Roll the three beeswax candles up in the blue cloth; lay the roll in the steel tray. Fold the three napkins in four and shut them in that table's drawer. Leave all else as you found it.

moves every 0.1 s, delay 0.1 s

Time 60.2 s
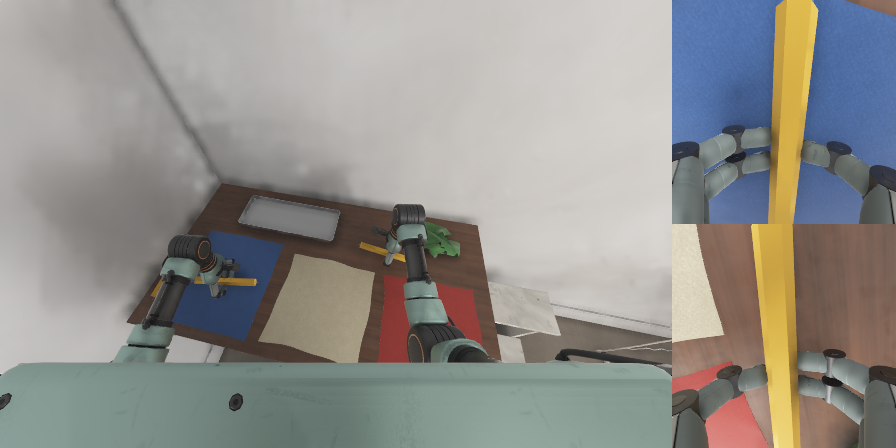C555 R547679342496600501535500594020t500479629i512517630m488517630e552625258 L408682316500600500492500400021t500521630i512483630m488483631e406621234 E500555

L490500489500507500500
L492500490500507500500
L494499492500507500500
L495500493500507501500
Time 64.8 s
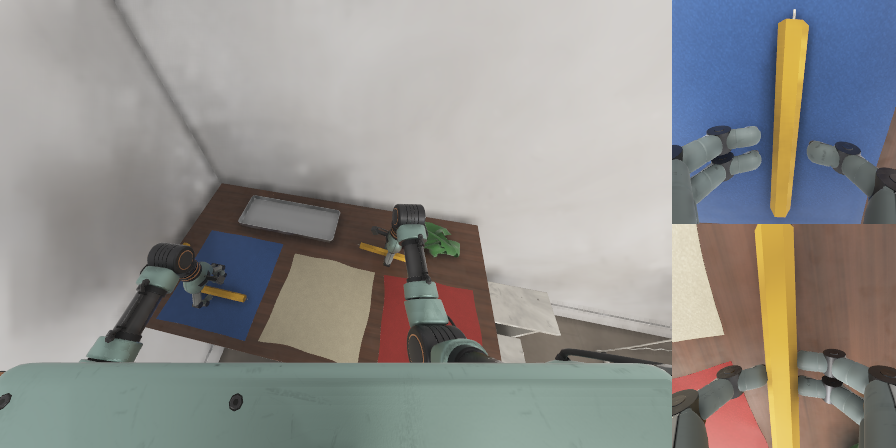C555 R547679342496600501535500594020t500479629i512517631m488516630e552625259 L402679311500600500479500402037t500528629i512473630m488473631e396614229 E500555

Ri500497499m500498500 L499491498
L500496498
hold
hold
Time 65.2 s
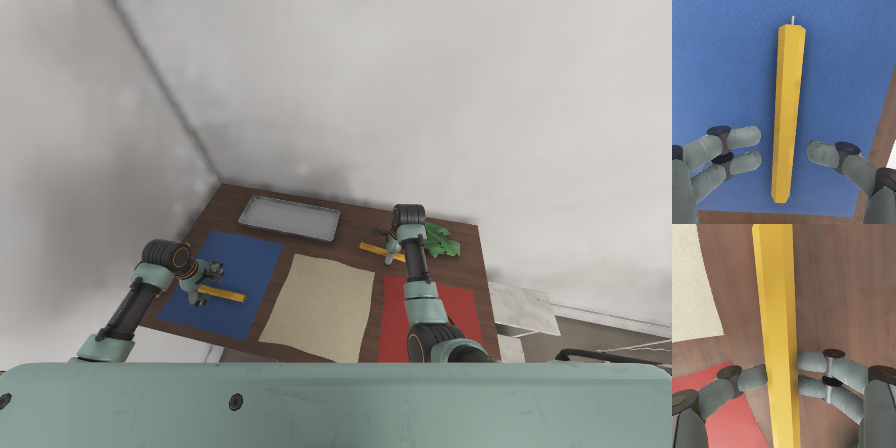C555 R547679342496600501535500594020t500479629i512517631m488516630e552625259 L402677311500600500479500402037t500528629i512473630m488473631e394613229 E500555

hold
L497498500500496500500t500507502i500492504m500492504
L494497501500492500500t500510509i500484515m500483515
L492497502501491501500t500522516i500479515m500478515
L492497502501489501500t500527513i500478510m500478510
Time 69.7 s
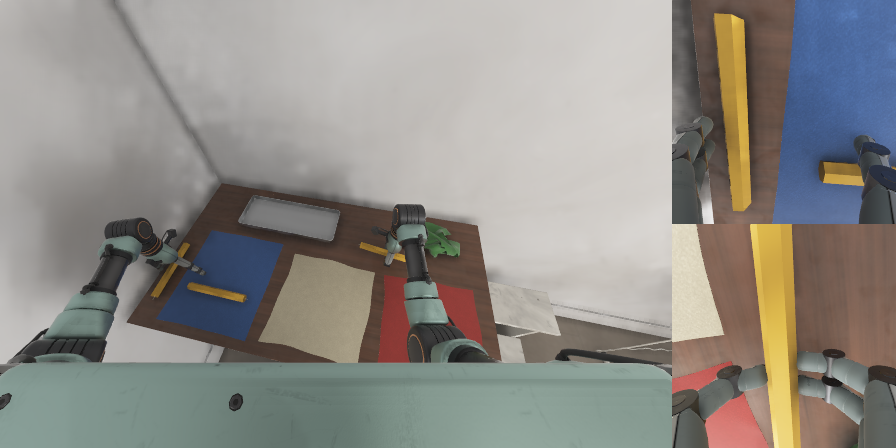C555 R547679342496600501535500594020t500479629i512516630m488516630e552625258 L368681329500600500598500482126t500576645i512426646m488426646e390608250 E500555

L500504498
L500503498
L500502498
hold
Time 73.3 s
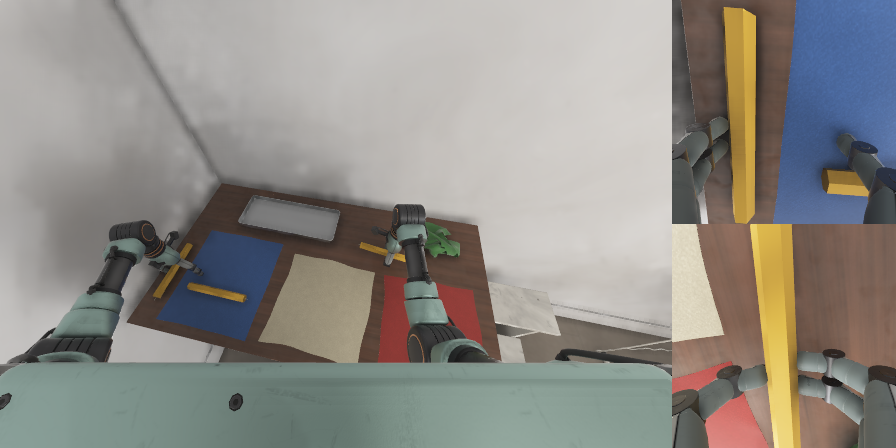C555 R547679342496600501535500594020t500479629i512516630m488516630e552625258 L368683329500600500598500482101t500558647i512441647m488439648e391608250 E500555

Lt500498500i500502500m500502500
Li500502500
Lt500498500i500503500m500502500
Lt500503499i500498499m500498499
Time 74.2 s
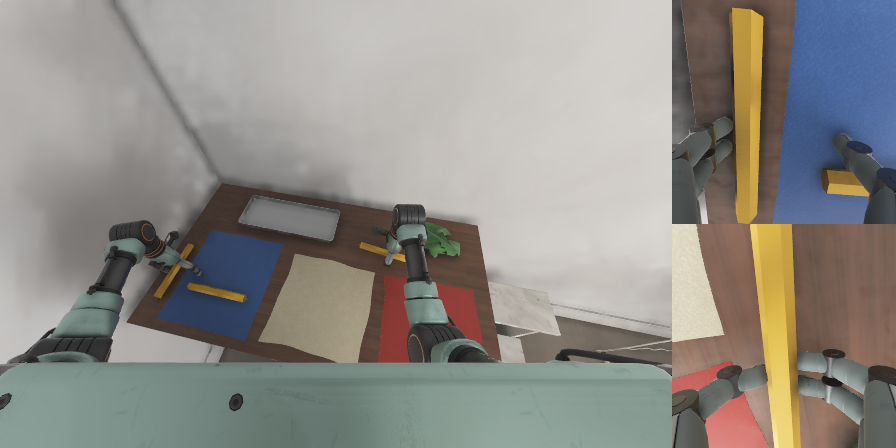C555 R547679342496600501535500594020t500479629i512516630m488516630e552625258 L368683329500600500598500482094t500555646i512445647m488442647e391608250 E500555

Lt500497500i500503500m500502500
Lt500500499i500502500m500502500
Lm500503500
Lt500499500i500502500m500501500
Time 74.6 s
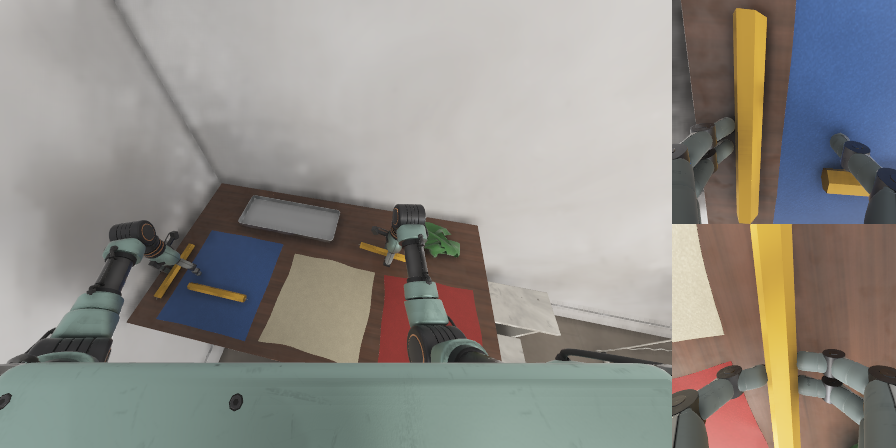C555 R547679342496600501535500594020t500479629i512516630m488516630e552625258 L368683329500600500598500482091t500554645i512447647m488444647e391608250 E500555

Lt500495500i500504500m500503500
Lt500498501i500502500
Lt500499500m500504500
Lt500501500i500501500m500500499
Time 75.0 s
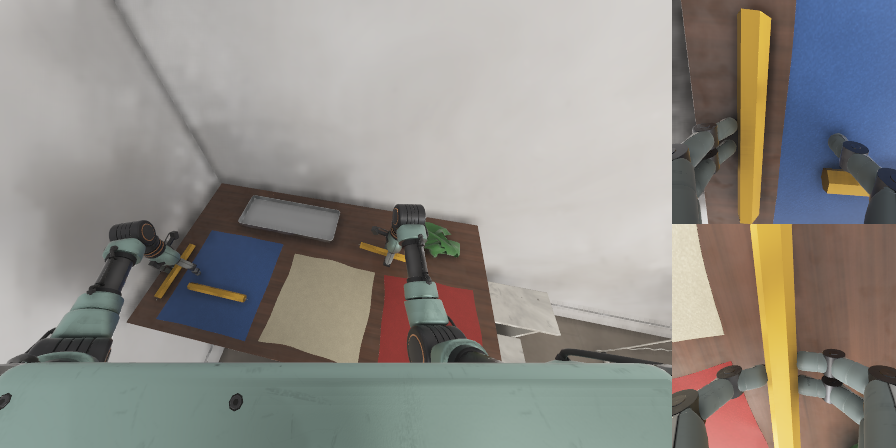C555 R547679342496600501535500594020t500479629i512516630m488516630e552625258 L368683329500600500598500482086t500552646i512449647m488447647e391608250 E500555

Lt500496500i500504500m500502500
Lt500501500i500501500
Lt500498500i500502500m500503500
Lt500497500i500504500m500504500
Lt500495500m500504500
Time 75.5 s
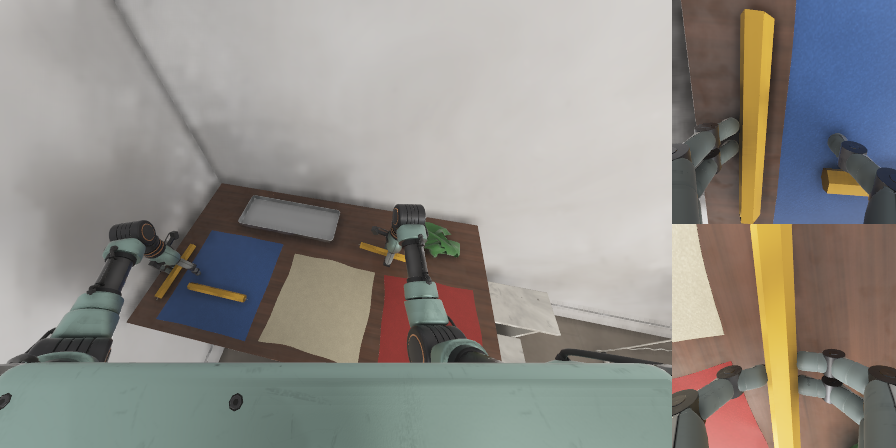C555 R547679342496600501535500594020t500479629i512516630m488516630e552625258 L368683329500600500598500482080t500549646i512452647m488451647e391608250 E500555

Lt500501500i500501500m500501500
Lt500498500i500503500m500503500
Lt500497500i500504500m500504500
Lt500499500i500501500m500503500
Lt500499500i500502500
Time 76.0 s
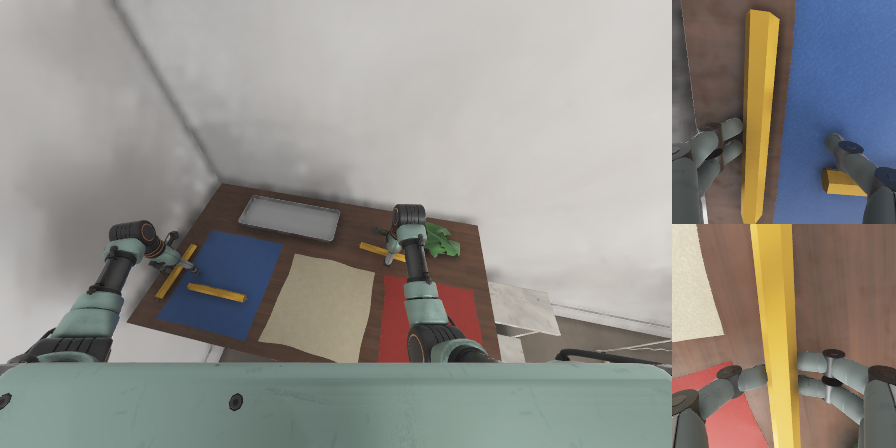C555 R547679342496600501535500594020t500479629i512516630m488516630e552625258 L368683329500600500598500482074t500546646i512455647m488454647e391608250 E500555

Lt500496500i500504500m500504500
Lt500500499i500501500m500501500
Lt500497500i500504499m500504500
Lt500500499i500499500m500500499
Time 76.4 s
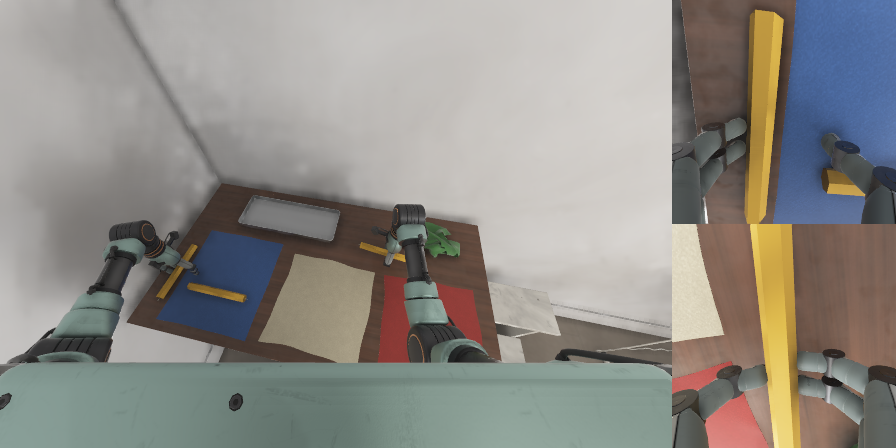C555 R547679342496600501535500594020t500479629i512516630m488516630e552625258 L368683329500600500598500482069t500544645i512458646m488457647e391608250 E500555

Lt500497500i500502500m500503500
Lt500496500i500502500m500503500
Lt500495499m500504500
Ri500498499m500497498 Lt500500498i500500498m500500498
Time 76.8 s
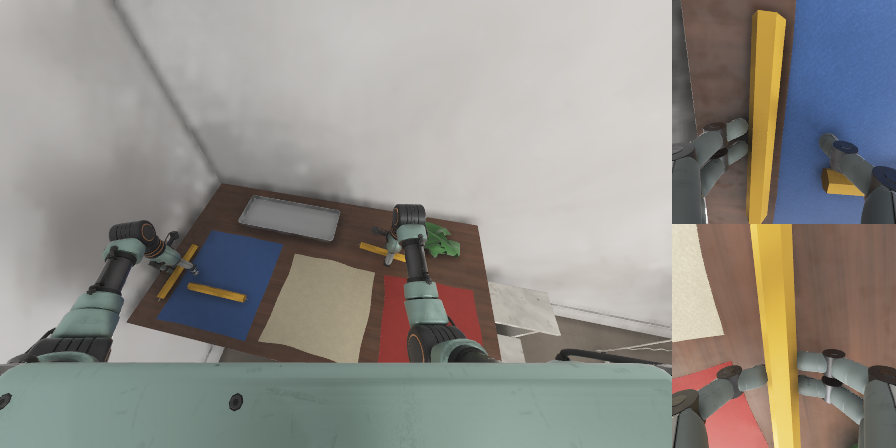C555 R547679342496600501535500594020t500479629i512516630m488516630e552625258 L368683329500600500598500482063t500540645i512460646m488459646e391608250 E500555

Lt500500499i500500499m500501500
Lt500499500i500501500m500502500
Lt500497500i500502500m500502500
Lt500502500i500498500m500498500
Lt500500499i500500499m500500499
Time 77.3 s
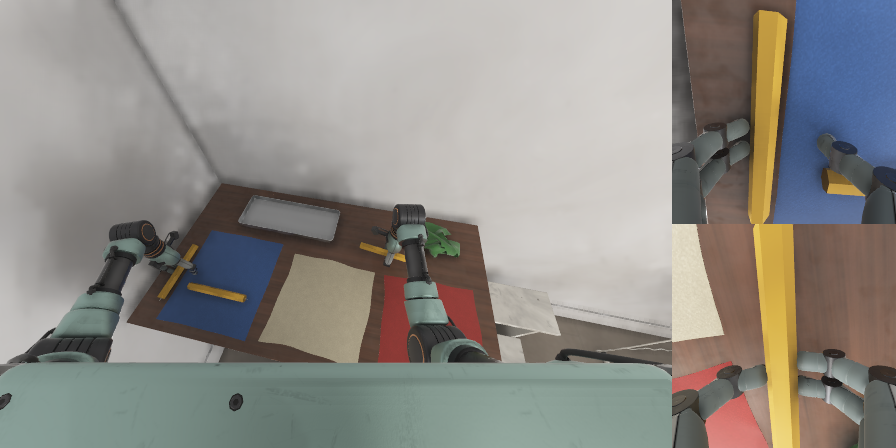C555 R547679342496600501535500594020t500479629i512516630m488516630e552625258 L368683329500600500598500482061t500539644i512460645m488460646e391608250 E500555

Lt500499500i500501500m500501500
Li500502500
Lt500498500i500502500m500501500
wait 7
L500499497t500492498i500506499m500506499
L498499497501501500500t500481495i500514497m500515497
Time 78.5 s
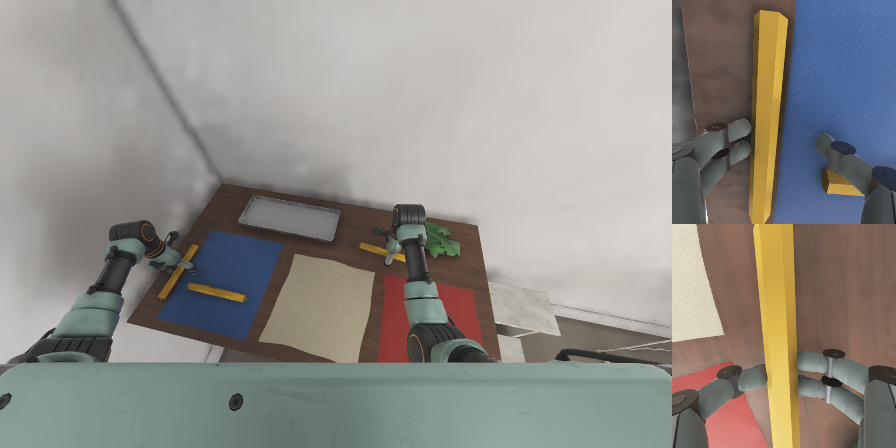C555 R547679342496600501535500594020t500479629i512516630m488516630e552625258 L368683329500600500598500482057t500536643i512463645m488462645e391608250 E500555

L497499498t500474491i500520495m500521495
L496499498500501500500t500480492i500516495m500517495
L496499498500502500500t500491495i500509496m500510496
L497499498500502500500t500499498m500503497
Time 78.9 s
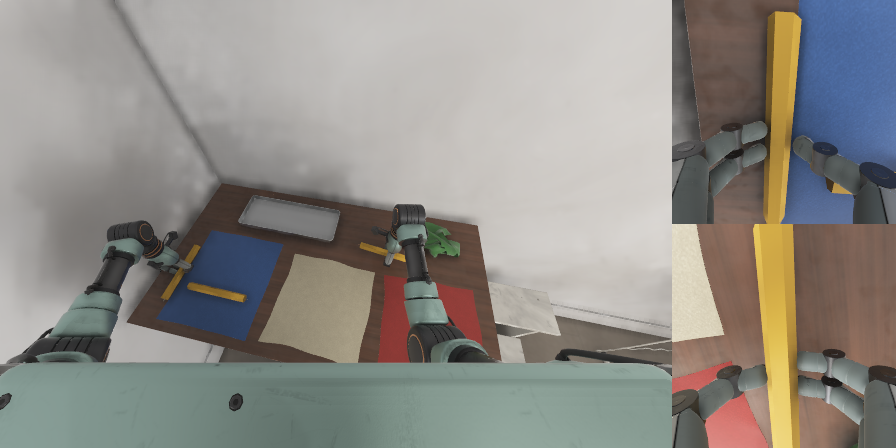C555 R547679342496600501535500594020t500479629i512516630m488516630e552625258 L366683329500600500598500480014t500512635i512481640m488481641e390608251 E500555

L497499498t500502497i500509486m500508487
Rm500498500 L497499498t500497489m500508485
L496499498t500499490i500502491m500502491
L496500498t500507495i500491499m500491499
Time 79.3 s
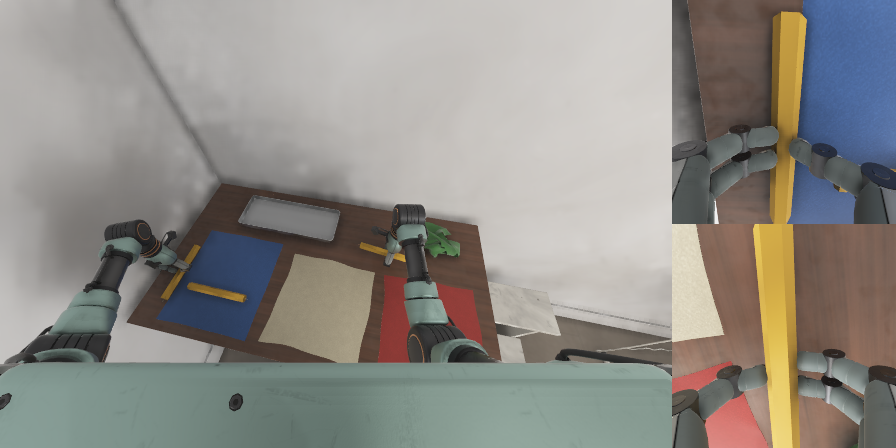C555 R547679342496600501535500594020t500479629i512516630m488516630e552625258 L364683329501600500598500479004t500510626i512490627m488489626e390607252 E500555

L497499498t500517504i500484504m500484504
hold
Lt500510505
L500499497
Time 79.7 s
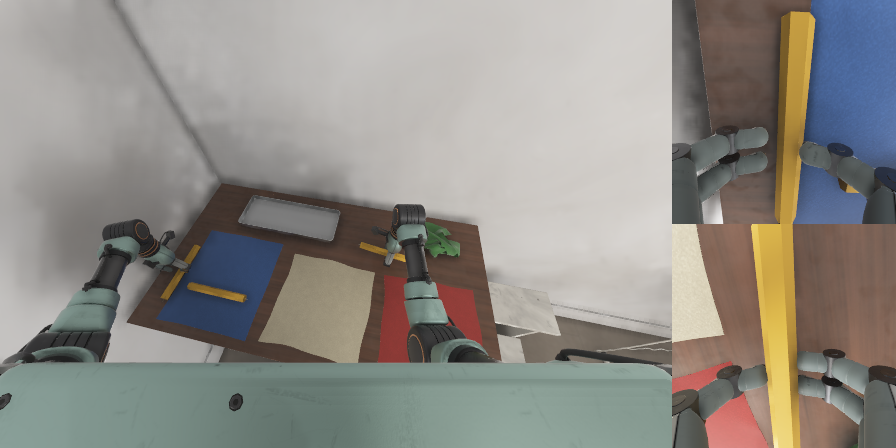C555 R547679342496600501535500594020t500479629i512516630m488516630e552625258 L364683329501600500598500479034t500526630i512475630m488475630e390607252 E500555

hold
R501500498 L501499497t500500499
hold
L502500497
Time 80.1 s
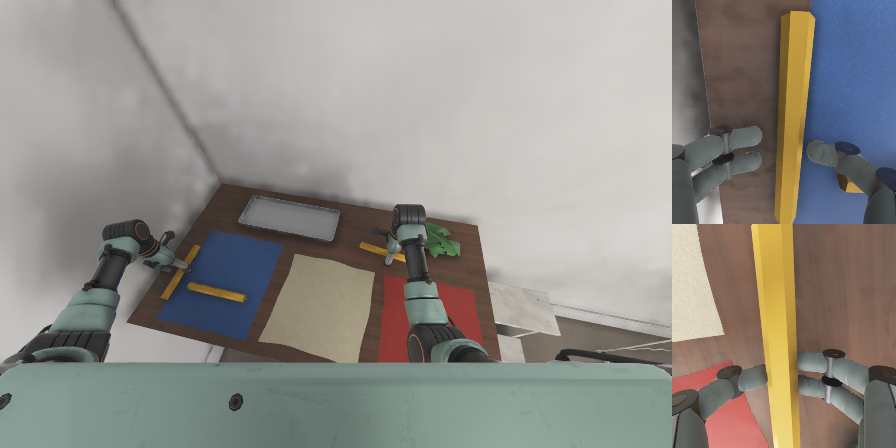C555 R547679341496600501535500594020t500479629i512516630m488516630e552625258 L364683329500600500598500479037t500528630i512474631m488474630e390607252 E500555

L503502497
L503503497
L503503497500501501500
L503504497
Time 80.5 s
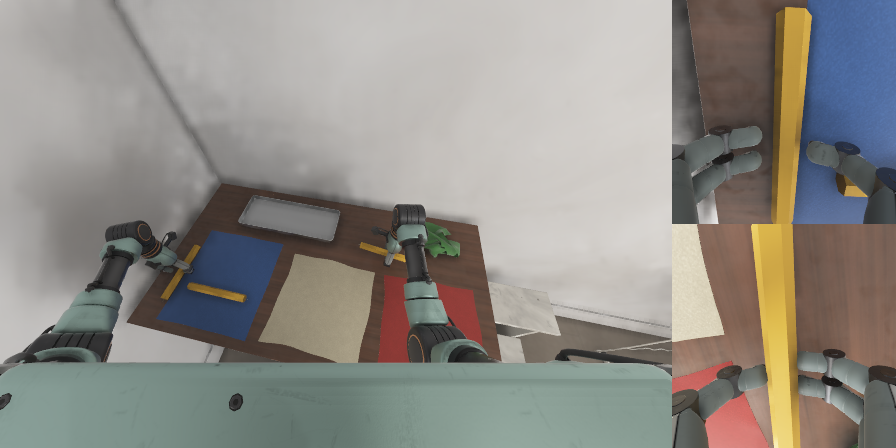C555 R547679341496600501535500594020t500479629i512516630m488516630e552625258 L365685329500600500598500478037t500528629i512474631m488474630e391608252 E500555

L503504497
L503503498
L502502498
L500502497
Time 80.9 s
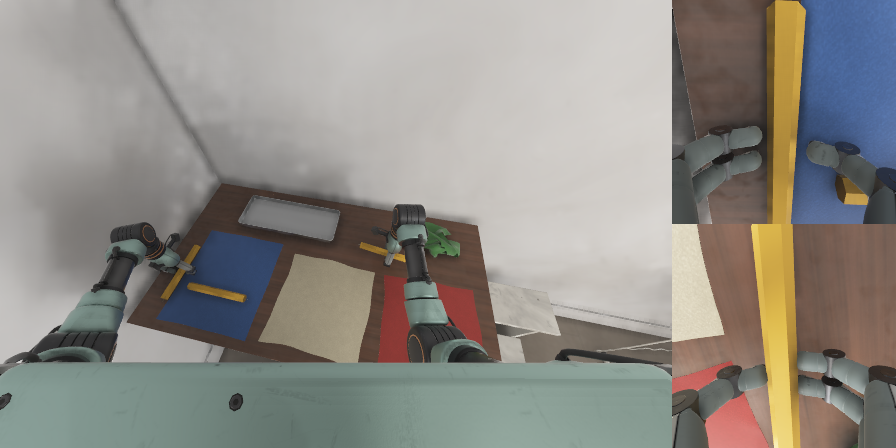C555 R547679341496600501535500594020t500479629i512516630m488516630e552625258 L366687329500600500597500478037t500528629i512474631m488474630e392609253 E500555

L500502497
hold
L500501498
L500501497
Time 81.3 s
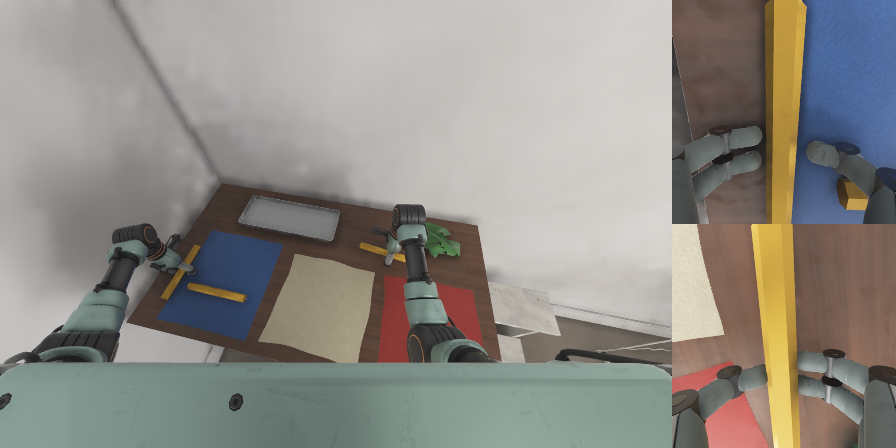C555 R547679341496600501535500594020t500479629i512516630m488516630e552625258 L365688329500600500597500477037t500528629i512474631m488474630e393609253 E500555

L501501497
L501501497
R501500498 L501499497
hold
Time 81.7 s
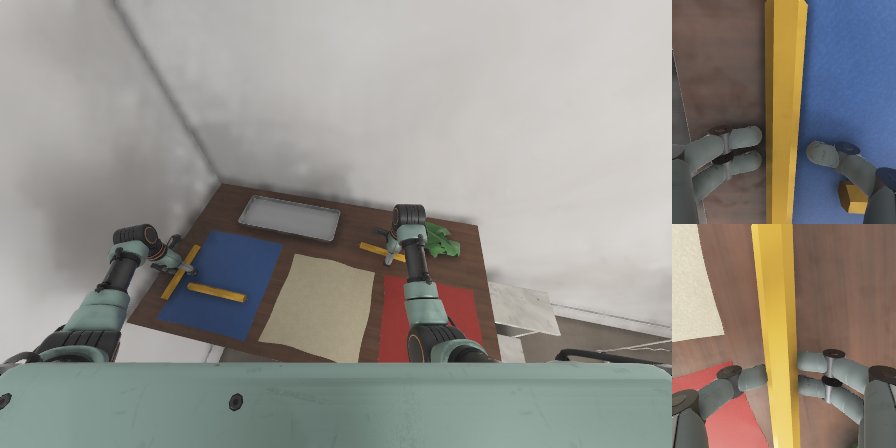C555 R547679342496600501535500594020t500479629i512516630m488516630e552625258 L366688329500600500597500477036t500527629i512474631m488474630e393609253 E500555

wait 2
Li500499500
hold
Lt500498500i500501500m500501500
L499499498t500495500i500505500m500505500
hold
L499498498i500505500m500505500
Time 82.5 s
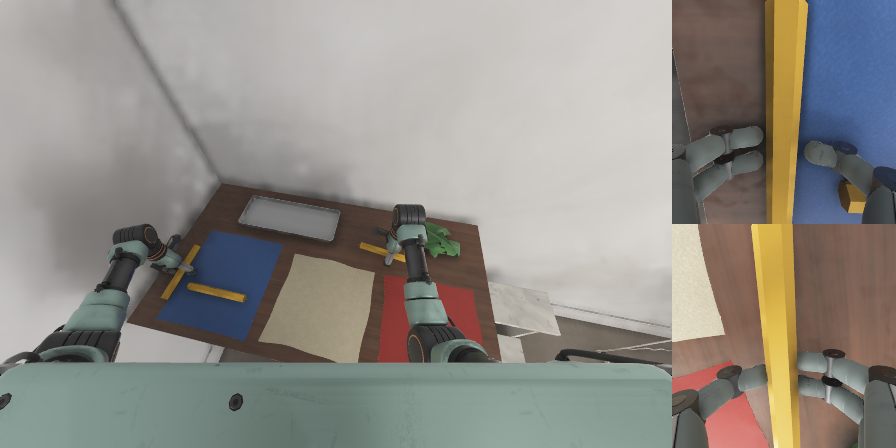C555 R547679341496600501535500594020t500479629i512516630m488516630e552625258 L365688329500600500597500477030t500524629i512477630m488477630e393609253 E500555

L498498498t500498500i500505500m500505500
Lt500498500i500505500m500505500
Lt500497500i500505500m500505500
Lt500497500i500505500m500505500
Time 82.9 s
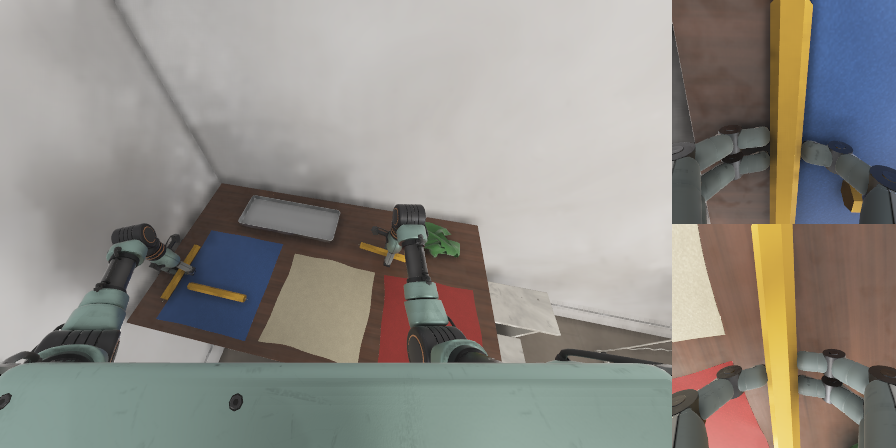C555 R547679341496600501535500594020t500479629i512516630m488516630e552625258 L365688329500600500597500477023t500522630i512482631m488482630e393609253 E500555

Lt500500499i500501500m500501500
Lt500497498i500503499m500502499
Lt500496498i500503498m500503498
Lm500503499
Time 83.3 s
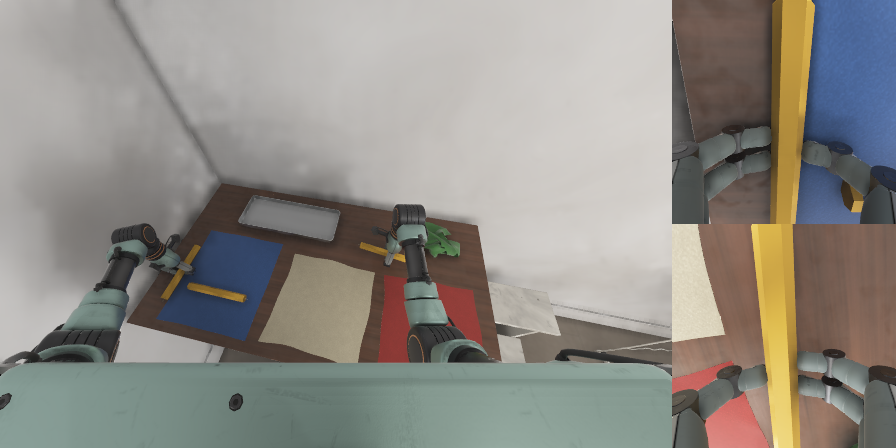C555 R547679341496600501535500594020t500479629i512516630m488516630e552625258 L365688329500600500597500477021t500521629i512483631m488483630e393609253 E500555

hold
Li500503499
Lm500503499
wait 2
L501496498
L501493497
